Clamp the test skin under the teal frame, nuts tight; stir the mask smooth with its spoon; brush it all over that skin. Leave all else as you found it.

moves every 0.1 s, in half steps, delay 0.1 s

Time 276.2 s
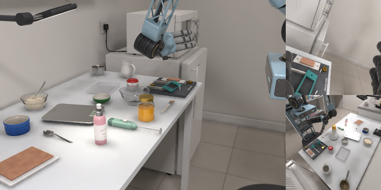C521 R531565583543516589586462465152t500408676i530590678m500590678r470590678e549452492

hold
Ri500503499r500503499
Ri500513494r500513494
Ri500520490r500520490
Ri500528483r500528483
Ri500522485r500522485
Ri500512491r500512491
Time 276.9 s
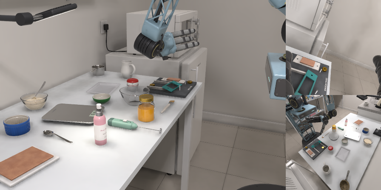C521 R531565583543516589586462465152t500407676i530615665m500590678r470615665e549452492

Ri500506494r500506494
hold
hold
R502508504495498509500t500504500m500497500
R507522511485498521500t500507500m500493500
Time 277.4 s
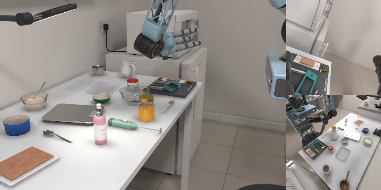C521 R531565583543516589586462465152t500407676i530619662m500590678r470619662e549452492

R512530516478496529500t500510500m500490500
R511532518475496532500t500511500m500490500
R510532515475496532500t500510499m500490499
R512532516475498532500t500508499m500490499
R512532519475498532500t500506499m500489499
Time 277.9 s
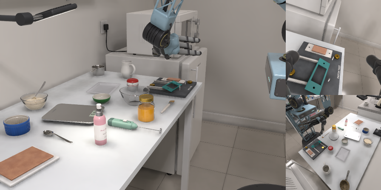C521 R533573587534540585594478473132t500421676i530619662m500576679r470619662e558443499

R511532518475498532500t500506500m500489500
R511532518473500531500t500507500m500489500
R511532518473502531500t500508500m500489500
R511532518471502530500t500508500m500489500
R512534519471502530500t500509500m500489500
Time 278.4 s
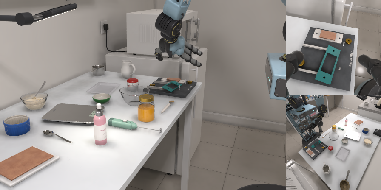C521 R535582591519566573597499475106t500430676i530619662m500560678r470619662e568435508

R512532519471502530500t500509500m500488498
R512532519471502527500t500509500m500488493
R512532519471504527500t500509500m500490491
R511536520469506526500t500509500e524496554
R509532517474504522500t500509500m500496493e522498554
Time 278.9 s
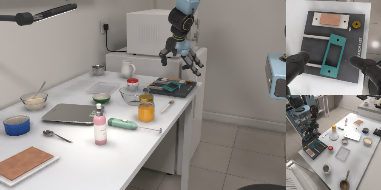C521 R538593596500586551593518469074t500443676i530619662m500540670r470619662e577431519

R506522513479502516500t500509496m500497494e524498554
R506516510483502513500t500510491
R506516510484502512500t500511486
R506516510485502510500t500505493
R507514508488502509500t500504493
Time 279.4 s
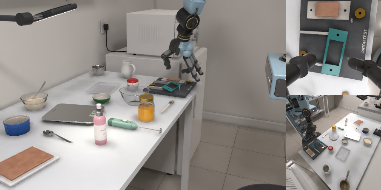C521 R540598599490593535590524463055t500459666i530619662m500536663r470619662e583431533

R505514507488502509500t500501500m500498499
R504514505488502509500t500497503m500501500
R505514507486502508500t500500499m500501500
R505514507486502508500i500503497r500503497
R505514507488502509500
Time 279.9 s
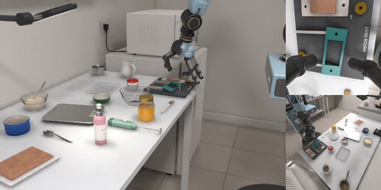C521 R541602600484595526587526458054t500459665i530619662m500536663r470619662e592432548

R505514507488502509500i500503497r500503497
R504514505488502509500t500500499i500503497r500503497
R505514507486502508500
R505514507486502508500i500505496
R503512506489502507500r500506495
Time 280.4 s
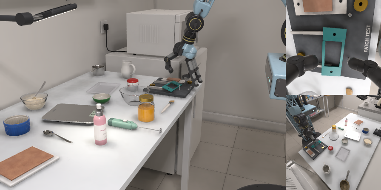C521 R541606602477596514584527453052t500461661i530616665m500537663r470616665e605436565

R502508504i500505496
Ri500505496
Ri500504496r500505496
Rr500505496
R498506499i500504496r500505496
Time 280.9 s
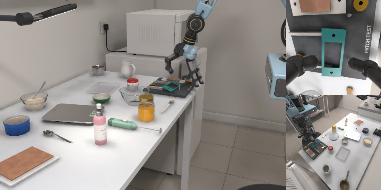C521 R542607603475596511583527451053t500461661i530622660m500537663r470619662e612439572

R491524499r500504496
R485542503
R482550503r500503497
R486544504
R489534503501500498500
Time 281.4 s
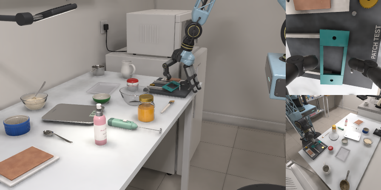C521 R539616603475596511583527451053t500461661i530621660m500537663r470622660e603444574

R494524503
hold
R500502500
hold
Rm500501501
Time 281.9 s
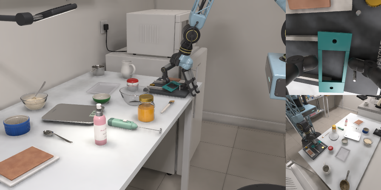C521 R538620603476596511583527451052t500461661i530621660m500536662r470622659e597447575

Rt500503497i500503497m500497498r500502498
Rt500505497m500495498
R500502500499502502500t500505497m500495498
R500502500t500500501m500499500
Rt500501501i500503497m500497499r500502498
Ri500499500m500496499r500499501
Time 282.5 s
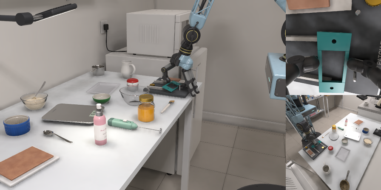C521 R538620603475596511583527451048t500463659i530620661m500534661r470621660e597447575

Rt500502500i500498502m500495498r500496503
R497502501500498500500t500503499i500498502r500496504
R497502501i500499501r500495504
R497496501501498498500i500498501m500497499r500494504
R497492501500494496500
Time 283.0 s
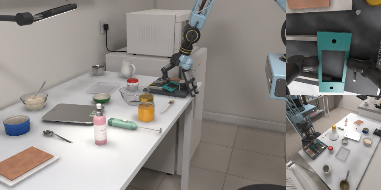C521 R538620603475596510583527451047t500463659i530617664m500533660r470619662e598447576

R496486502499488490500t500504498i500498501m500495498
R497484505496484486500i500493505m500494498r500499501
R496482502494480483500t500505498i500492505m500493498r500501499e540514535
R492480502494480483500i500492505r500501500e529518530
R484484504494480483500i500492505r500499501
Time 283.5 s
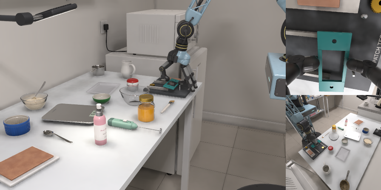C521 R537616604486599505591515462046t500464659i530608669m500533660r470610669e606449581

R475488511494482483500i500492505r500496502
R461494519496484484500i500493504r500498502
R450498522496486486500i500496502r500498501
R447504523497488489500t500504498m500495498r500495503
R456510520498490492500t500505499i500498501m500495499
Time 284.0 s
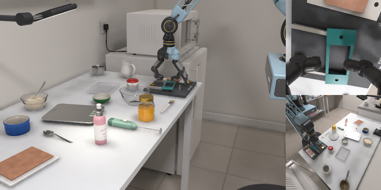C521 R528614608500600500597500476036t500467657i530599675m500527658r470607670e605457589

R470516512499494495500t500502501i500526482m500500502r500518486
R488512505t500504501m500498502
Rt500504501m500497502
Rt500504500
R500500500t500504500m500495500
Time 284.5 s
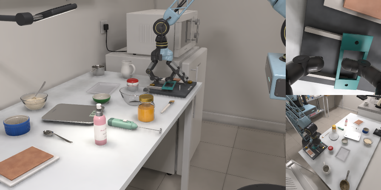C521 R523616610504600499598496480028t500472658i530624658m500523660r470623658e599464592

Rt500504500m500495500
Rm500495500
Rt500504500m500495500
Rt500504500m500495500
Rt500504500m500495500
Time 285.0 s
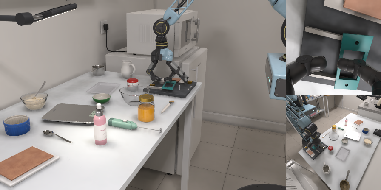C521 R523616610503600499598497480016t500477658i530625657m500516660r470624657e599463592

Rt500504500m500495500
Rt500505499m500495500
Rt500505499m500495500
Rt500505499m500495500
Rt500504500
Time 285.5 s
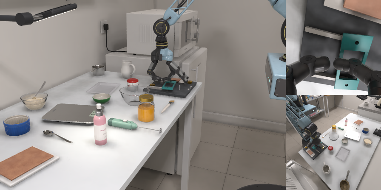C521 R523616610503600499598497480003t500483658i530625657m500509660r470624657e599463592

R501498498t500499500m500506500
R507496495t500495500m500511500
R513494494t500491500m500514500
R516494493t500489501m500513500
R517496494500502500500t500488500m500512500
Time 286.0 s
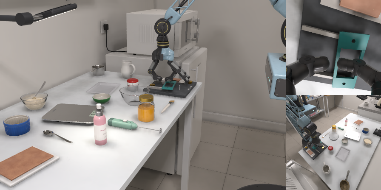C521 R525615609503600499598497480016t500479658i530625657m500519660r470624657e600462592

R518498492t500488501m500512500
R518500492501504503500t500488502m500512502
R518500492501504503500t500490503m500509503
R518502492501504503500
R517502491501504503500
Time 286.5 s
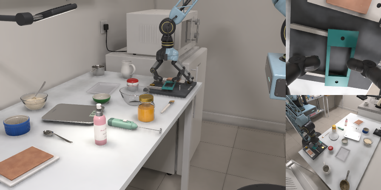C521 R529615607502600500597498477048t500464660i530625657m500535662r470624657e603459590

R514504492501504503500
R509508496
R506516497
R503520499
R500516500
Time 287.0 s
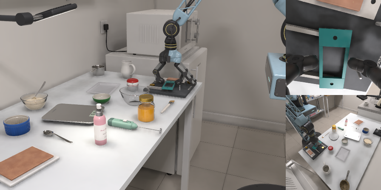C521 R532618606500600500597500475052t500461661i530625657m500536663r470624657e604458590

R500508500
hold
Rt500500499
Rt500501499
R500500500500502500500t500503498m500498499
Rt500504498i500498502m500495499r500496503
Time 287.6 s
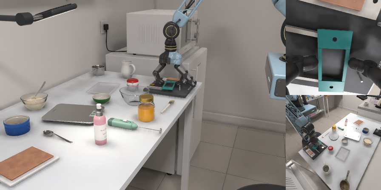C521 R532619606500600500597500475052t500461661i530625657m500537663r470624657e603459590

R500500500500502500500t500504498i500494505m500494498r500493506
Rt500503499i500493506r500492506
Ri500493506r500493506
R500502500i500493505r500492506
R500502500500498500500i500495503r500493505
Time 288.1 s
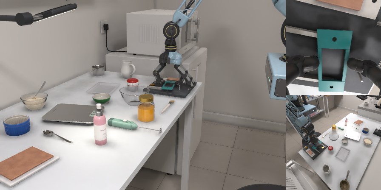C521 R532619606500600500596500474048t500463659i530618663m500535662r470616663e603459590

Rr500493504
R497502501i500495503r500495503
R489502503t500503499i500493504r500496502
R480500507500498500500
R474500508500496500500
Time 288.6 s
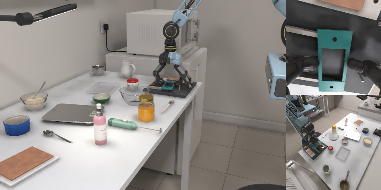C521 R531619606500600500597500474048t500463659i530610668m500535662r470607670e603460590

R473500510500494500500
R472502512500492500500
R473502510500494500500
R477502508
R481502505
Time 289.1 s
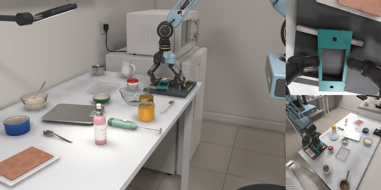C521 R525619609500600500598500479048t500464659i530606670m500535662r470606670e600463593

hold
R497502501
hold
R500502500500498500500
Rt500501500m500495498
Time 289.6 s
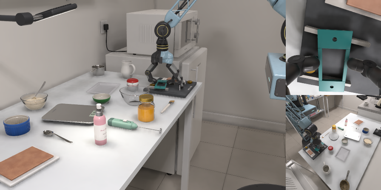C521 R522619609500600500598500480047t500464659i530606670m500535662r470606670e599465593

hold
Rm500497499
R500502500500502500500t500501500m500499500
Rt500500501m500501502
Rt500499502
R503498499500498500500t500499501m500501503
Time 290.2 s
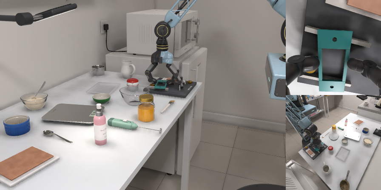C521 R522619610500600500598500480048t500464659i530606670m500535662r470606670e599465593

R506490501500492500500
R516480505500482500500m500500502
R528474507500468500500t500499502i500504498m500500501r500504497
R541474510500454500500i500509495m500501500r500509494
R550478513500442500500t500499501i500506496r500511493
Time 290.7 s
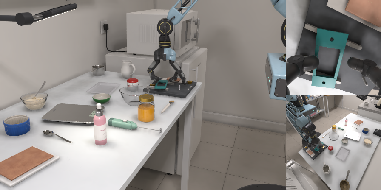C521 R526615610500600500600500497051t500462661i530607670m500536665r470607669e604463594

R560486516499432502500i500512491e571494518
R563490516499428502500t500499500i500510492r500508495
R563492516500426500500i500509493r500507494
R562496517498426499500i500506496r500506495
R563498516498426499500
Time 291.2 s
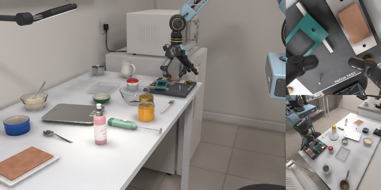C521 R542611615500600501582500557052t500461662i530622659m500537665r470621660e622461598

R564498517500426500500r500505496
R563496516500426500500
R562494517498426499500
R555494513498434499500r500501499
R533496507500462500500
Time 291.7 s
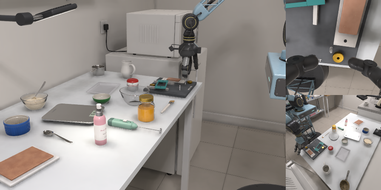C521 R557610619500600500533500594053t500461662i530624657m500537665r470624657e643465602

R511498502500488500500i500500499
hold
Ri500501499
R502504501500504500500t500502496m500498496
R501514503500516500500t500505496m500496495
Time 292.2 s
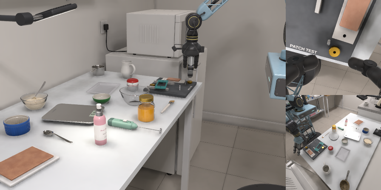C521 R561610620500600500517500599052t500461662i530625656m500537664r470624657e648466603

R502522504500526500500m500496497
R502528504500530500500m500496499
R502530501500526500500m500495500
R502532501500516500500
R502534501500508500500t500501501
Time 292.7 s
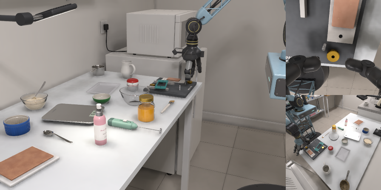C521 R561616621500600500536500593042t500466657i530625656m500531660r470624657e645467604

R500530500t500504501
R500522500t500504500i500498502m500497499r500499501
Rt500501500i500500501m500499500r500500499
Rt500501500m500501500
Rt500501500m500501500r500501499
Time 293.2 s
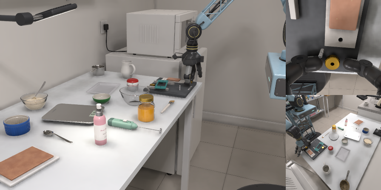C521 R562622621500600500539500592035t500469658i530624657m500527660r470624658e642471606

hold
Rt500502500m500497500
R500500500500502500500t500505500m500495500
hold
Rt500504500m500495500
Rt500503500m500495500
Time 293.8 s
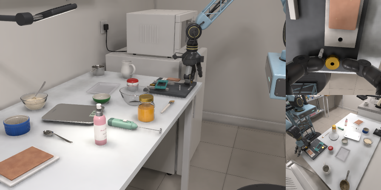C521 R562622621500600500540500592030t500472658i530624658m500525660r470625657e642471606

Rt500503500m500495500
Rt500503500m500495500
Rt500500499m500498499r500499501
R502500501t500501498i500498502m500496497r500495505
R504498505t500502498i500493506m500495497r500493506
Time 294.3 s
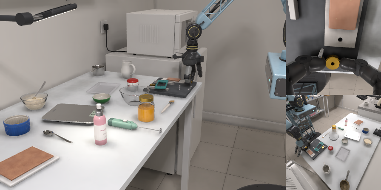C521 R562622621500600500540500592022t500475659i530624658m500520661r470625657e642471606

R508496509t500504498i500490508m500494497r500493506
R513496514i500490508m500495498r500492506
R513498517i500492506r500492506
R511502513i500493505r500492506
R508504509i500496503r500492505
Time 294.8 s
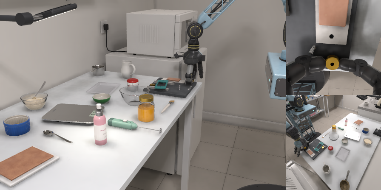C521 R564622624500600500540500592021t500475658i530613667m500519659r470614665e645471606

Rr500492505
hold
R500500500i500499501r500493504
hold
Rt500502499m500496499r500498501
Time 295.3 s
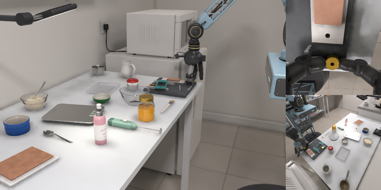C521 R565622625500600500540500592021t500475658i530608670m500519659r470603673e646472606

Rt500501500i500501499m500499500r500503499
Rt500499500m500501500r500504498
hold
R500496500t500498500i500501500
R500484500i500499501m500501500
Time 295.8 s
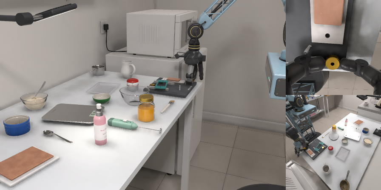C521 R565622625500600500540500592023t500474658i530608670m500521660r470604672e646472606

R495470501t500495500i500499501m500504499
R478460506t500493500i500506496m500509500r500508494
R462458510t500490501i500508494m500511500r500512492
R447462515t500491503i500506495m500511502r500514490
R432468521t500494502i500505496m500508502r500512491e458502501
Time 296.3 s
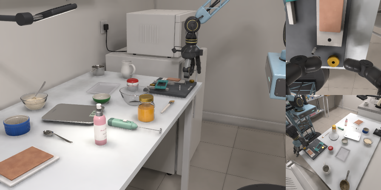C521 R561615626500600500540500592037t500468658i530612668m500528660r470611668e645469605

R418480526500502500500i500506496r500508493e442514508
R419490524i500514488m500502501e444524513
R451498513i500511491r500502498e466518510
Rr500505496e489506503
R500498500502500501500
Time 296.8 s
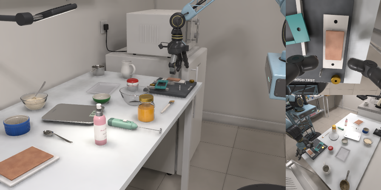C521 R543610632500600499541501591051t500462660i530624658m500536662r470621661e634472607

Rr500503497
R500500500
hold
R503516499
R503540499
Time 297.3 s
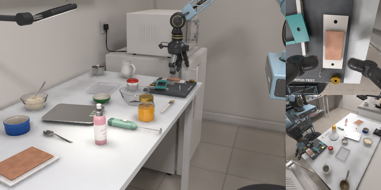C521 R543610632500600500541500591051t500462660i530624657m500536662r470624657e634472606

R502552501
R502548501
R502534501
R502522501
R502512501
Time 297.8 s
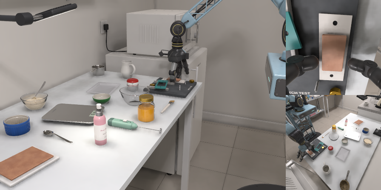C521 R544621632500600500541500591051t500462660i530624657m500536662r470624657e631478610

hold
R500502500
hold
Rt500501499m500499499
R500502500502502501500t500504498m500496498
Rt500505499m500495499
Rt500504499
